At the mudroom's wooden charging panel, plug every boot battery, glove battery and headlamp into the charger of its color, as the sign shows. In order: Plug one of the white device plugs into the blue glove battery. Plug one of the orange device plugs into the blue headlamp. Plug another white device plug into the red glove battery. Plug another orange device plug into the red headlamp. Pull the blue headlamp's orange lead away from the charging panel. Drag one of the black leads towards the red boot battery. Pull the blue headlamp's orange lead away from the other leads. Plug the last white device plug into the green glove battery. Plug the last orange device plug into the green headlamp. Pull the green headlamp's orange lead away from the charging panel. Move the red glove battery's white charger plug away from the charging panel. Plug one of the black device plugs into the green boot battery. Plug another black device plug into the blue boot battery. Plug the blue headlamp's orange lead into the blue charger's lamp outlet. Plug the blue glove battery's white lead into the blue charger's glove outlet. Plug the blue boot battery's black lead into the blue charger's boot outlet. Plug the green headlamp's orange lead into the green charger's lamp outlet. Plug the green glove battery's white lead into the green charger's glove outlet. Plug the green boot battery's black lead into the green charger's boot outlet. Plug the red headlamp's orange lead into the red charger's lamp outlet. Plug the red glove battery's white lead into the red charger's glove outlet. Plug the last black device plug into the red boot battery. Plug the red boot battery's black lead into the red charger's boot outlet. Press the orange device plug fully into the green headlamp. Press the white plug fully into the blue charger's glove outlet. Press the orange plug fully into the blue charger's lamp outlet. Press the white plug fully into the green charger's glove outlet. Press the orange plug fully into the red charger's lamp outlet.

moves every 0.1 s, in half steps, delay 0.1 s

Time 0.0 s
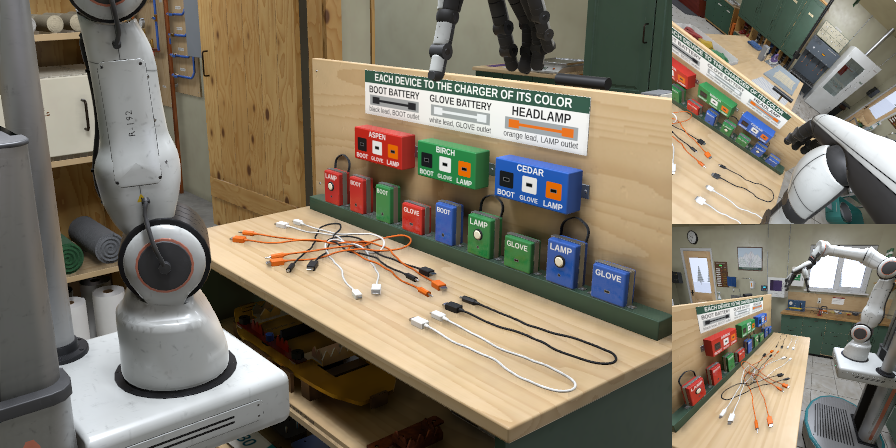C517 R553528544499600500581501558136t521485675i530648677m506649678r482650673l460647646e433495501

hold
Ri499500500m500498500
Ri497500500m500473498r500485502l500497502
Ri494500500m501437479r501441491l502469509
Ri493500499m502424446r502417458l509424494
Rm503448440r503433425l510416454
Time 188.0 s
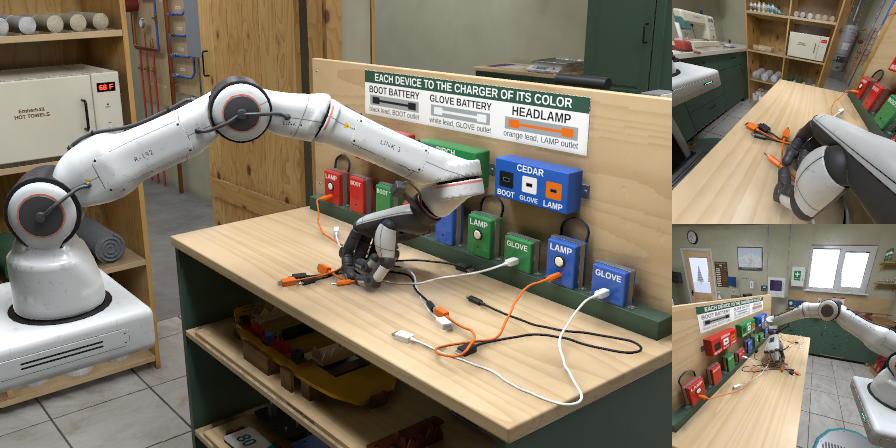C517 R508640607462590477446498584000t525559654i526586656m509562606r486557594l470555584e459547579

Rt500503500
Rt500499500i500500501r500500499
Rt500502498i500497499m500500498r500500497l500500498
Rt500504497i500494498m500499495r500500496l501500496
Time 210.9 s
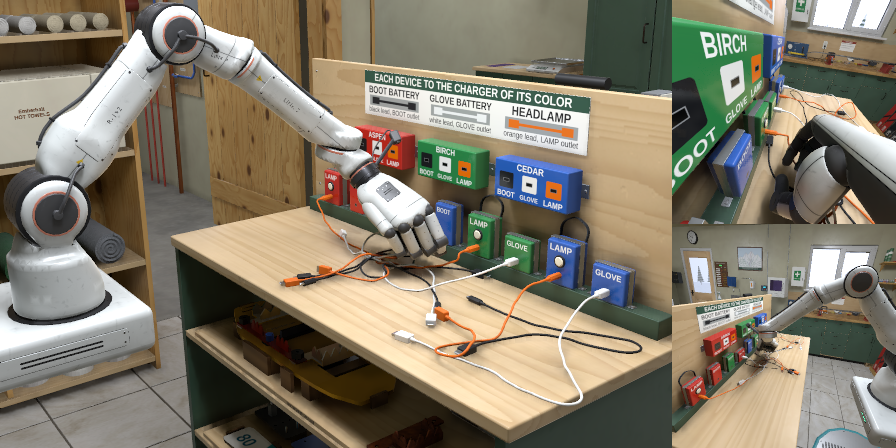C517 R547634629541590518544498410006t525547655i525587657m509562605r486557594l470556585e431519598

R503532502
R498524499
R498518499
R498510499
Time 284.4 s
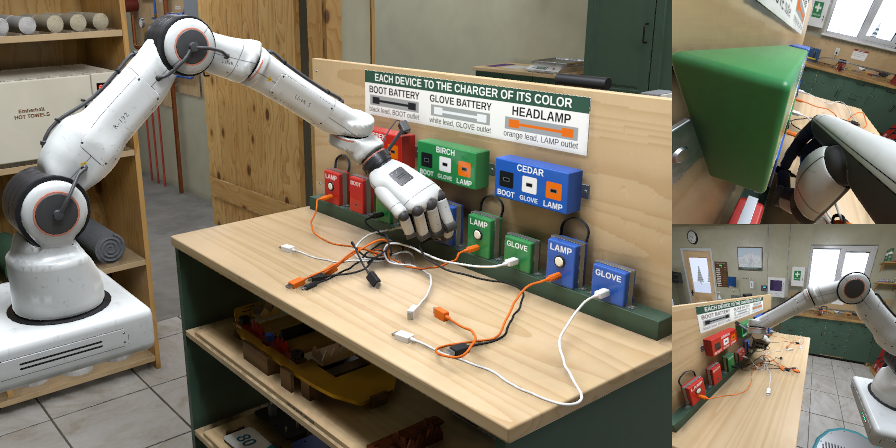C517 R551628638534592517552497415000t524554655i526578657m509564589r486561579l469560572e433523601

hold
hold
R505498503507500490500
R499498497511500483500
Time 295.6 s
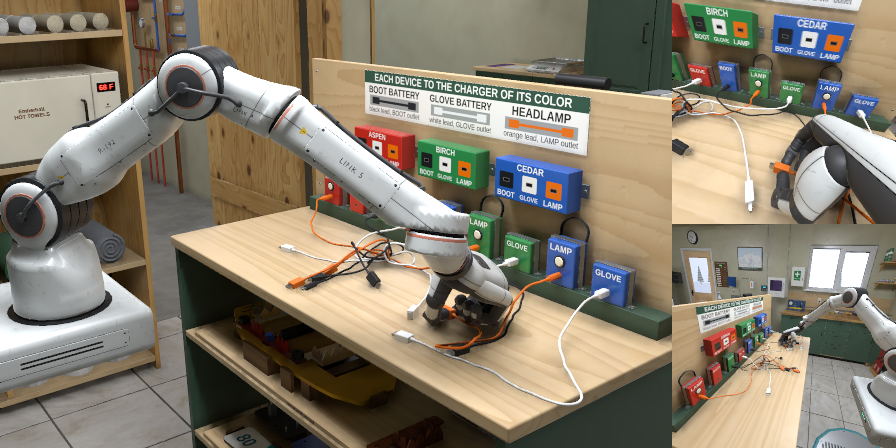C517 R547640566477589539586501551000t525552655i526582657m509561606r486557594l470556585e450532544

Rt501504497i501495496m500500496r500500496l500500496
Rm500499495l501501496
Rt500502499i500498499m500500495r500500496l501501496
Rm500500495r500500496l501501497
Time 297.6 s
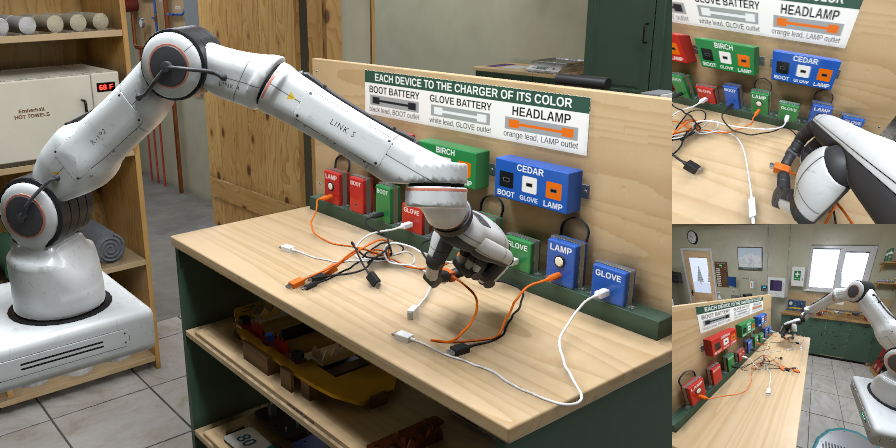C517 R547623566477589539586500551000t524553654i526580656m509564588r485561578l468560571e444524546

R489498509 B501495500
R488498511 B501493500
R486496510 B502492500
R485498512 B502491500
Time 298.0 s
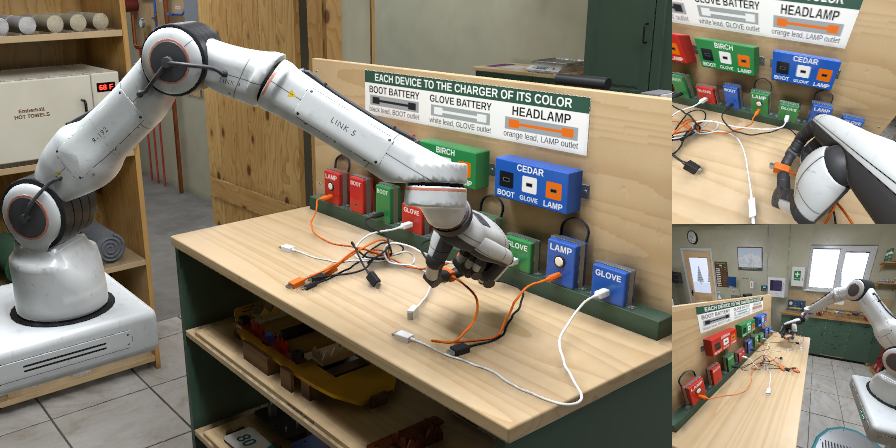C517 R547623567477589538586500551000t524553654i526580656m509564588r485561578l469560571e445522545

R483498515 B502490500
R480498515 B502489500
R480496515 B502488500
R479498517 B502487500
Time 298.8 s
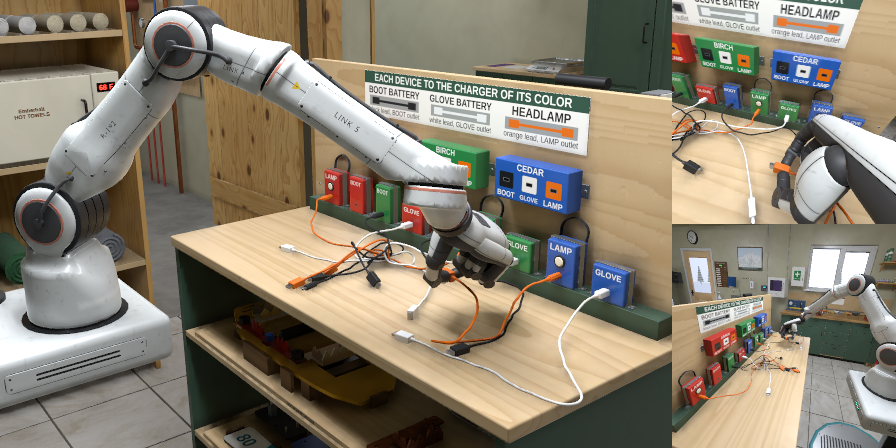C517 R547623567477589538586500551000t524553654i526580656m509564588r485561578l469560571e447516541

R474498521 B503484499
R473498523 B503484499
R473498523 B503483500
R473498523t503511495m500500501r500500501 B503484500
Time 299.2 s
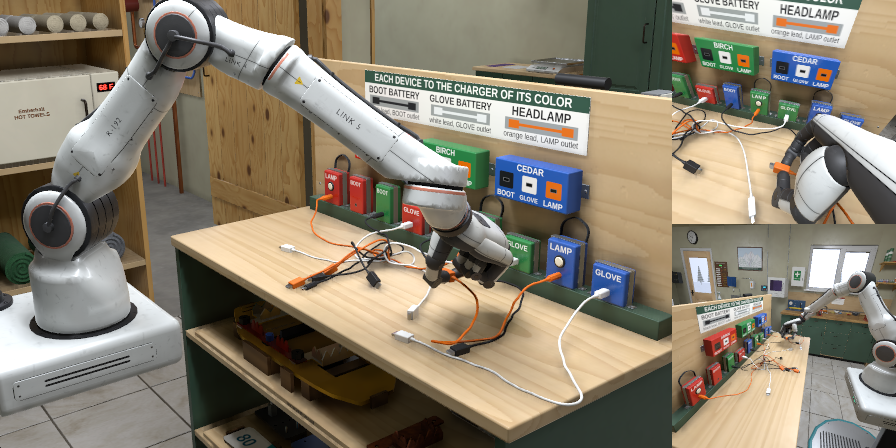C517 R547623566477589539586500550000t524553654i526580656m509564588r485561578l469560571e449513538

R474498524 B503484500
R474498524 B504483500
R473498523 B504483500
R473498523 B503483500
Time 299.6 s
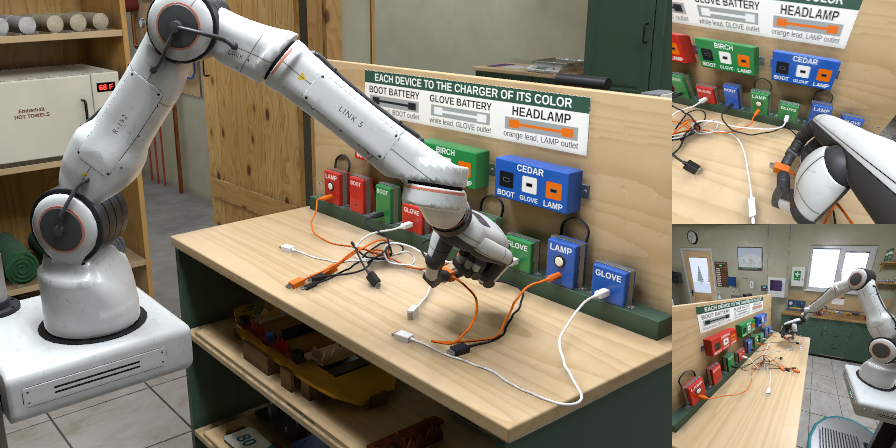C517 R547623566477589538586500551000t524553654i526580656m509564589r486561579l469560572e450510535

R473498523 B503484500
R474498521 B503484500
R477498520 B503485500
R477498520 B503486500
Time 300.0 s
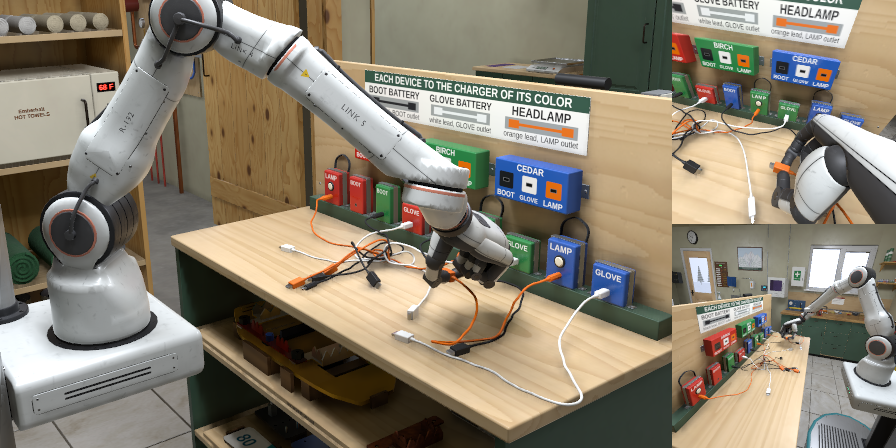C517 R547623566477589538586500551000t524553654i526580656m509564589r486561579l469560572e452507533

R478498519 B503486500
R478498519 B502487500
R479498517 B502487500
R480498515 B502489500
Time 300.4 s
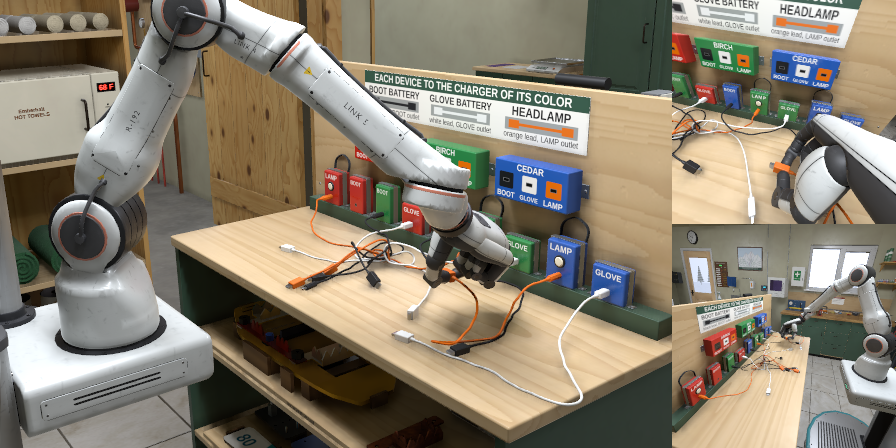C517 R547623566477589538586500551000t524553654i526580656m509564589r486561579l469560572e453505530

R484498513 B502490500
R484498513 B502491500
R486498510 B502492500
R488500511 B502493500
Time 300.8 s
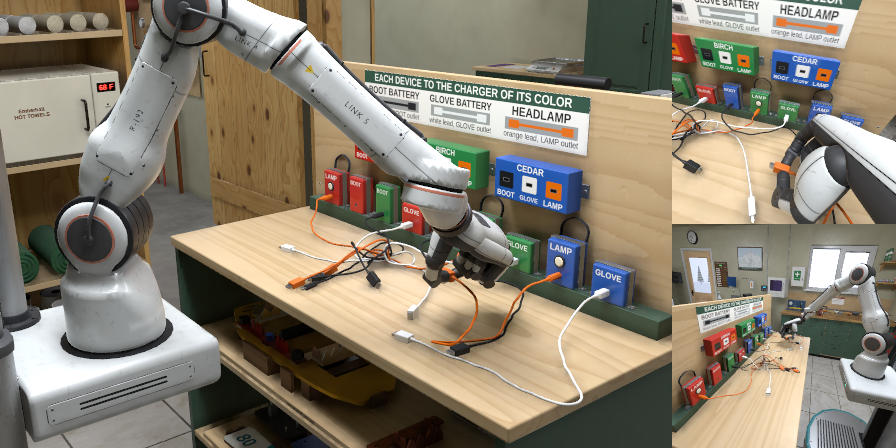C517 R547623566477589538586500551000t524553654i526580656m509564589r486561579l469560572e453504529

R490498508 B501494500
R491498506 B501495500
R492498504 B501496500
hold
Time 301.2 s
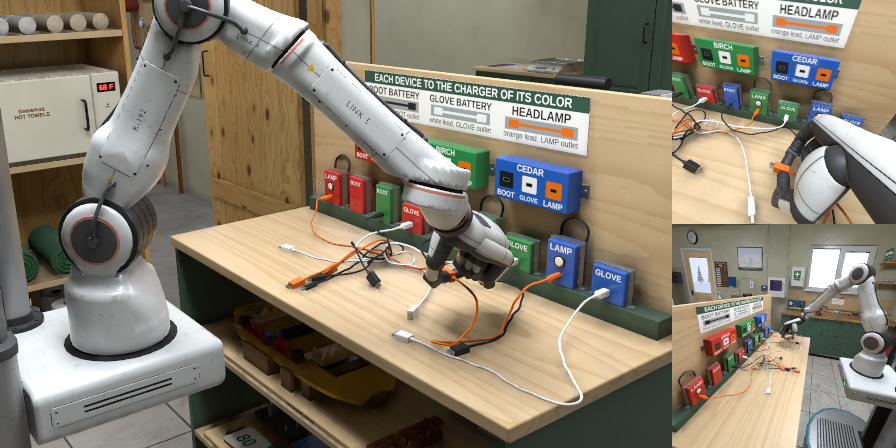C517 R547623566477589538586500551000t524553654i526580656m509564589r486561579l469560572e454503528

R497498501
hold
hold
hold
R503492502501514496500
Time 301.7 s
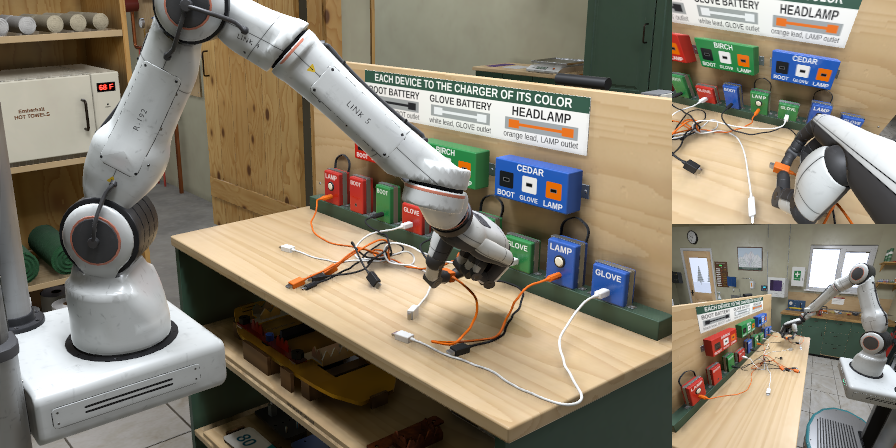C517 R547623566477589538586500551000t524553654i526580656m509564589r486561579l469560572e454503527

R508486503501528491500
R509482501499534487500t504512494i502490495l500499501
R509482501497534486500t504514493i502488494
R509480501496534488500t504517491i503486492
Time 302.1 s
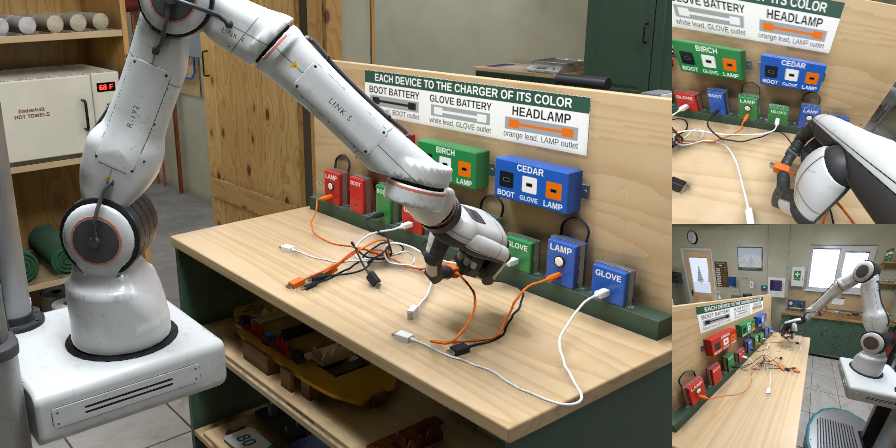C517 R550620567491590542594494533000t525553654i526580656m509564589r485561579l468559572e445499529

R511480502495534489500t504519490i504483491l501500500
R512478503494534491500t504521488i504481489
R512478503493536493500t504522487i501479487
R512478503492536494500
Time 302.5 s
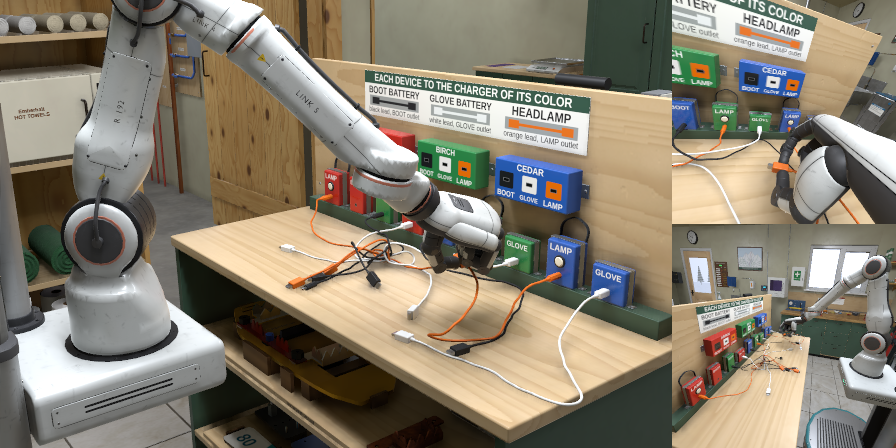C517 R554616567508592539599488508000t525554654i529580657m509564589r485561580l468559572e435497532

R512478503492534497500t505523487
R514476505492534502500
R518474505495536504500
R518474505497536508500
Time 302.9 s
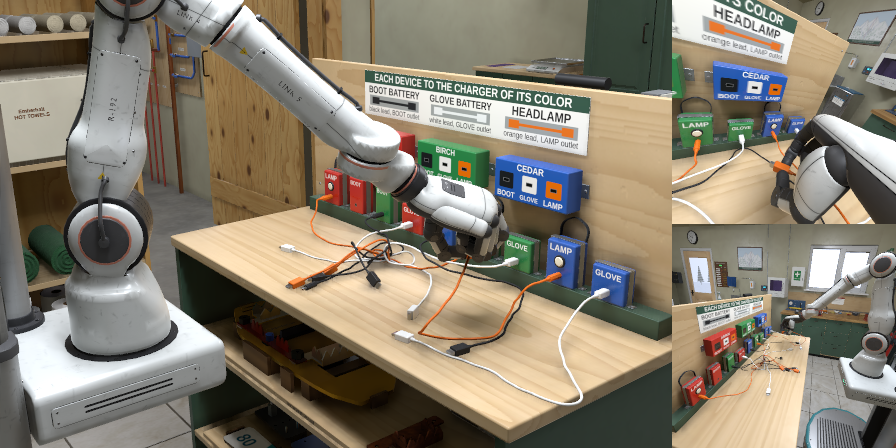C517 R557611567518594530598487482000t526553654i526580656m509564589r485561580l469559572e431496534

R517476504497534512500
R514476505500532514500
R516478506503532517500
R515480503505530518500
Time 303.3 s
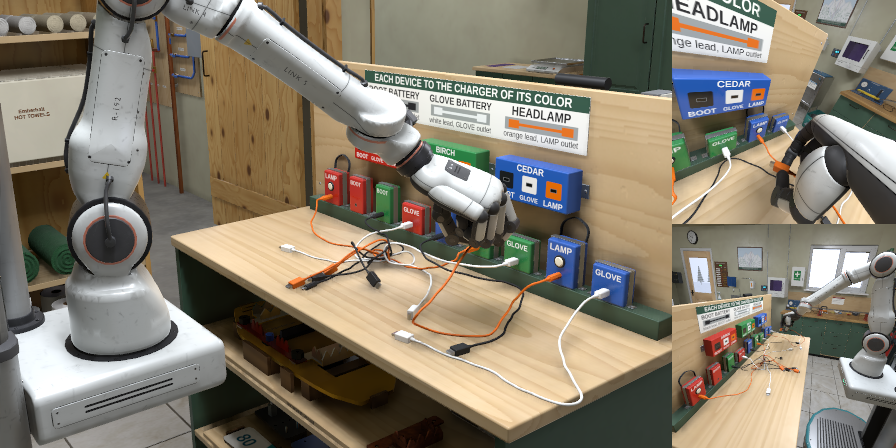C517 R561607568516595526590496457000t526553654i526580656m509564589r485561580l469559572e433496536

R515480503507528519500
R515480503510528521500
R515482503513526521500
R513484502514524522500
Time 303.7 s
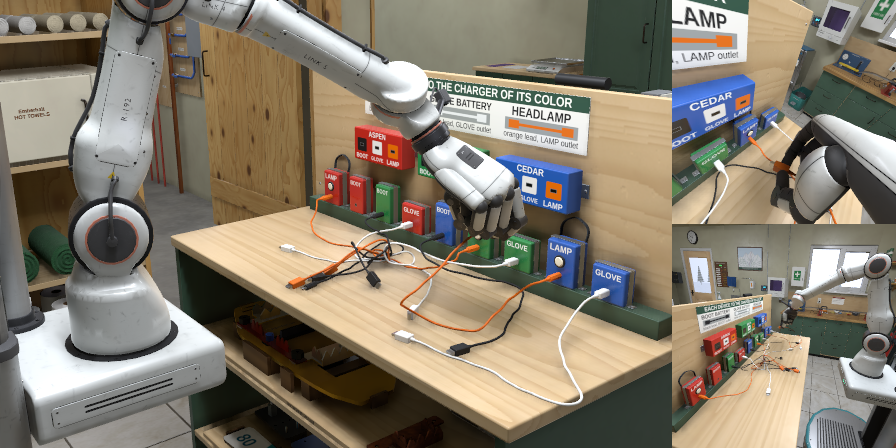C517 R563603569508595529578512439000t526553654i526580656m509564589r485561580l469559572e439498538

R512484501516524523500
R513482499519522522500
R513484499520520523500
R512484501520518523500
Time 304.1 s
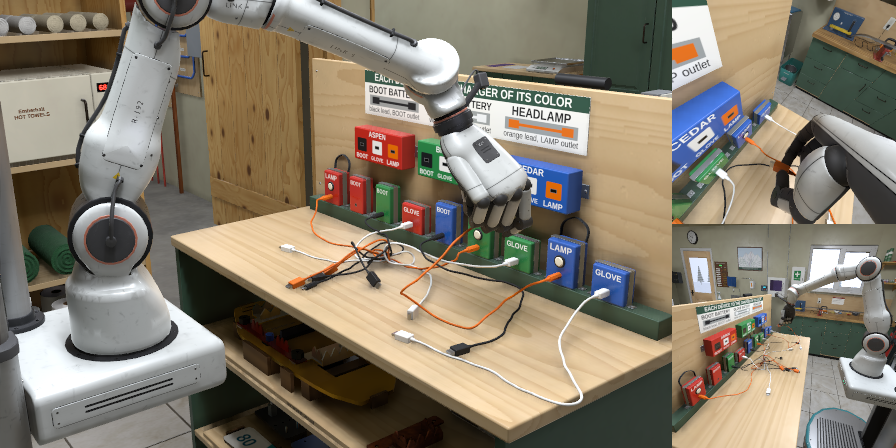C517 R566599570499591541562533429000t526553654i526580656m509564589r485561580l469559572e447501539

R510484499523518523500
R510484499524516521500
R511486498524514521500
R511488498526514522500
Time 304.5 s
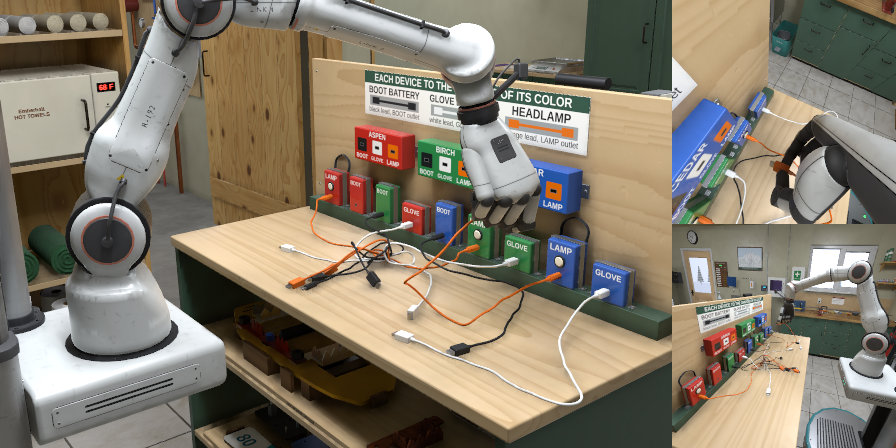C517 R568596571490582557545554429000t526553654i526580656m509564589r485561580l469559572e456504538

R510488499529512522500
R510488499530512520500
R508488498530510520500
R508488498530508520500
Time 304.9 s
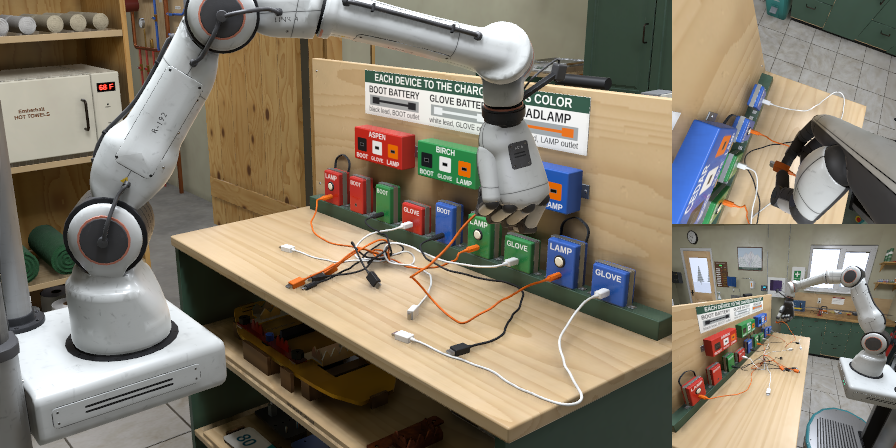C517 R570593573485566573528574439000t526553654i526580656m509564589r485561580l469559572e464509535

R509490501531508518500
R509490501531508518500
R509490501533508520500
R509492501534506518500
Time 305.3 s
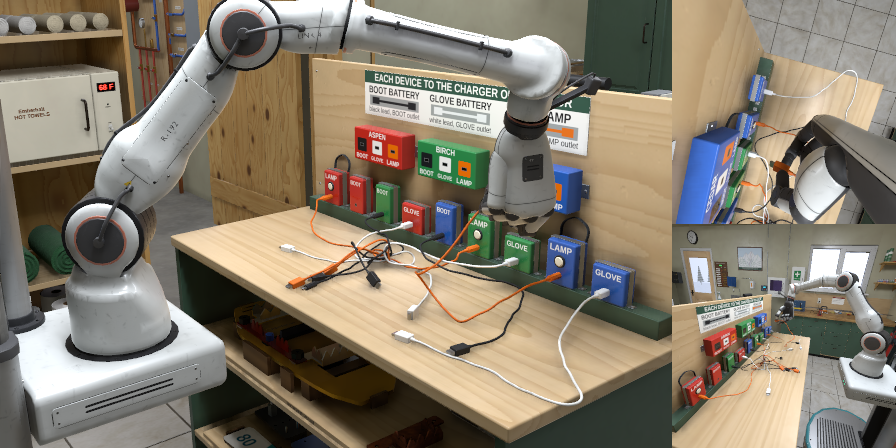C517 R572590574482546587513589456000t526553654i526580656m509564589r485561580l469559572e473516530

R509494501532504517500
R508496503532504517500
R509498504533504515500
R512502508528504512500
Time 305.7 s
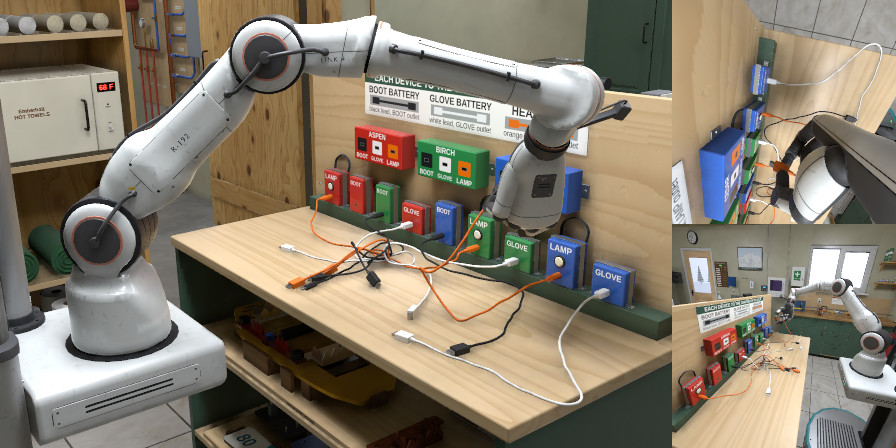C517 R575587575481521596499598478000t526553654i526580656m509564589r485561580l469559572e481523526

R513506509520502509500
R507504507511500505500
hold
hold
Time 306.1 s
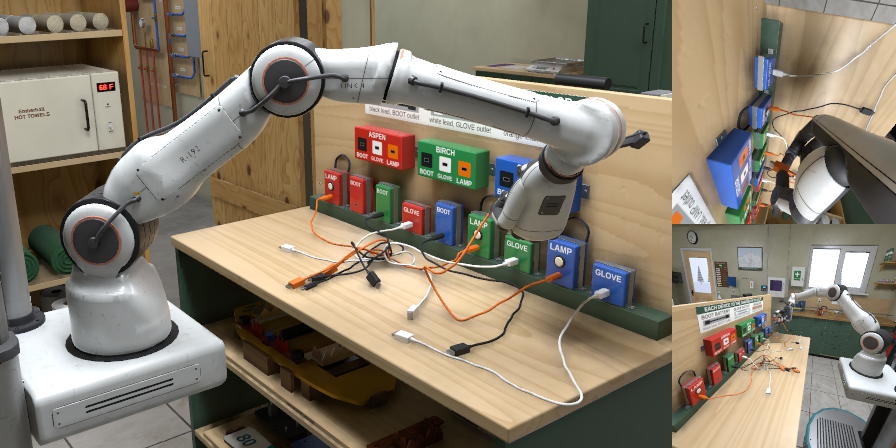C517 R577588577481507598493599491000t526553654i526580656m509564589r485561580l469559572e485529525

hold
R497500501
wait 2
R497500501
hold
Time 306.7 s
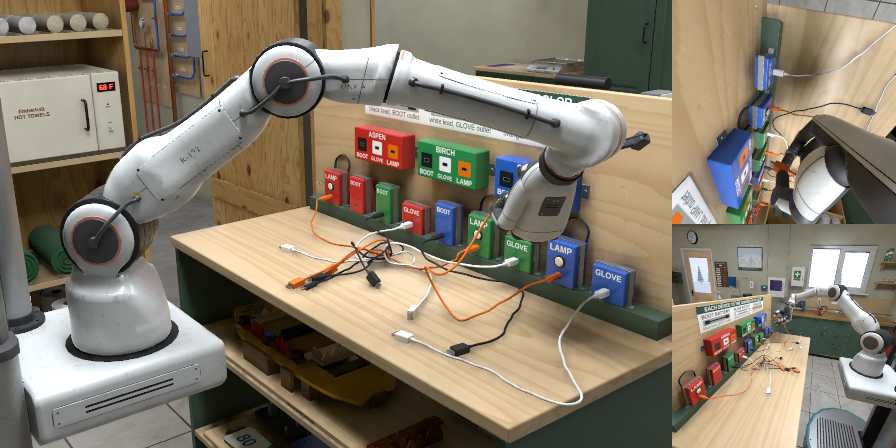C517 R577588577481508598493599491000t526553654i526580656m509564589r485561580l469559572e485528525

hold
hold
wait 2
R520498516509498487500
R540500527514498476500
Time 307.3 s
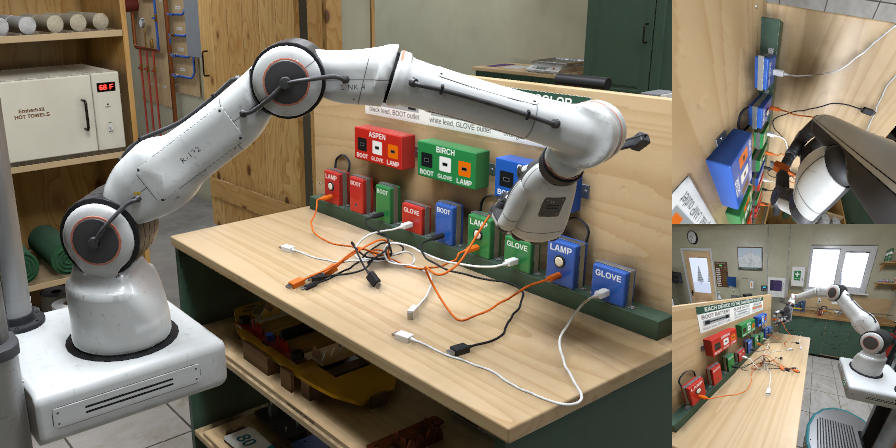C517 R579588578481506598497600494000t526553654i526580656m509564589r485561580l469559572e486530525

R532502521510498482500
Rt502523486i504480488
R499496502501502498500
hold
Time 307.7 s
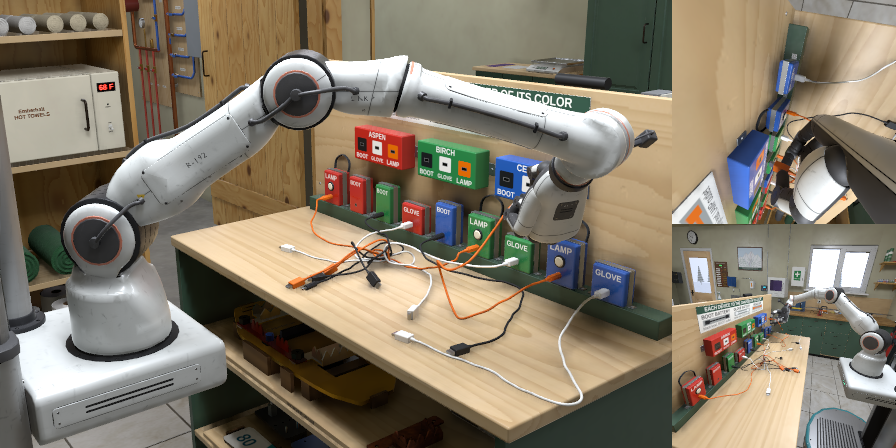C517 R583588581480503598505600498000t525553654i527580657m509564589r485561580l469559572e488532525

R497498501
hold
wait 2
R497496501
hold
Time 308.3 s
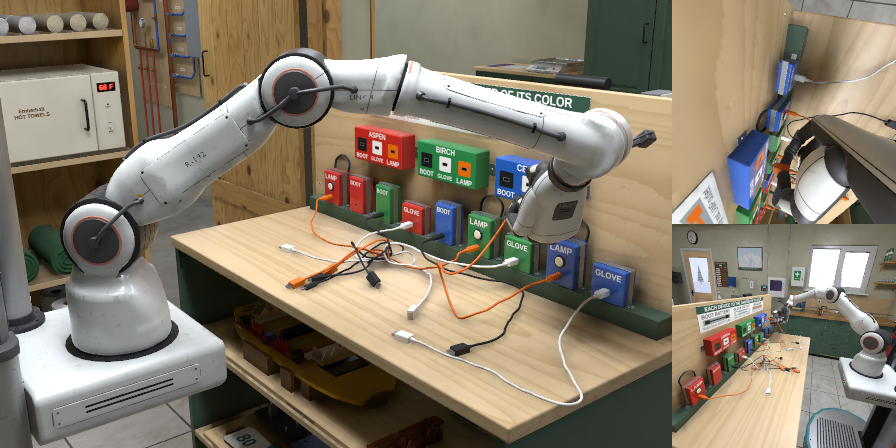C517 R583588581481503598505600498000t523554654i527581657m509564589r485561580l469559572e488532525

hold
Rt506523487i503479487
hold
hold
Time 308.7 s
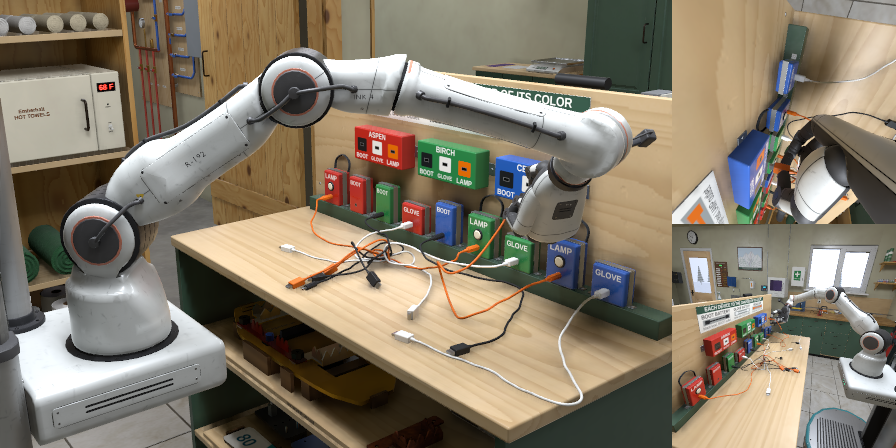C517 R583588581480503598505600498000t524553654i526581657m509564589r485561580l469559572e488532525

hold
hold
R508496506492502512500
R517496514484502523500
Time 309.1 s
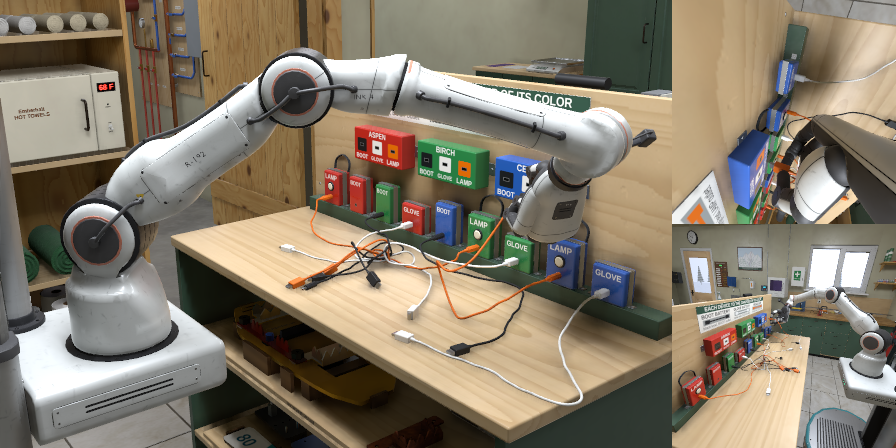C517 R584588581481505598502600496000t524553654i526581657m509564589r485561580l469559572e489534526

R516498516488502518500
R509500511
R504496505502500501500
R504496505t505522488i504481489r500500499
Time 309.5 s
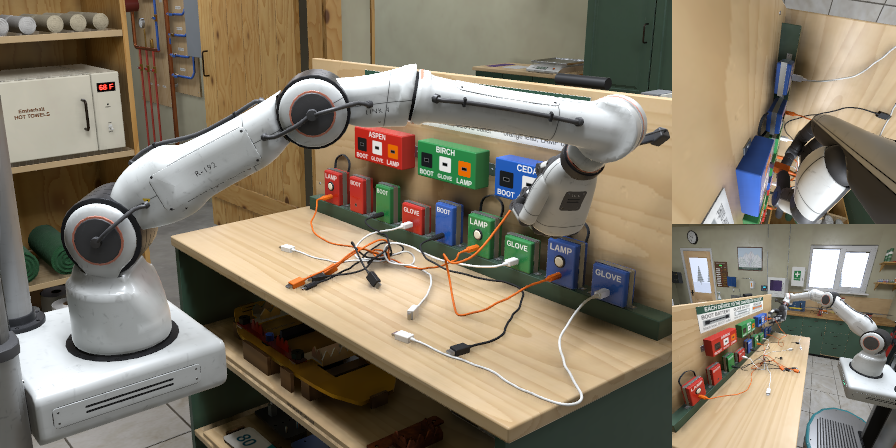C517 R587588583481508598493599490000t524553654i526581657m509564589r485561580l469559572e493540528

R504498505501500503500t504517490i503484491m500500499r500501498l500501499
R504498505499500504500t504513493i502489494m500501498r500501497l500501498
Rr500501499l500501499
Rt505515492i503487493m500500501l501500501
